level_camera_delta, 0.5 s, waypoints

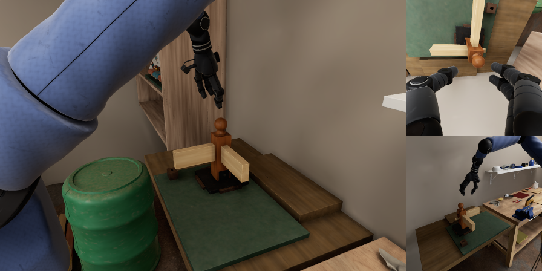R 28 222 916, 18 93 31, -41 -22 89, 70, tips 0 -47 177, 15 45 178, -15 45 178. Base. Camera 606, -1 38 93, 100 2 0

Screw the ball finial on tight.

done
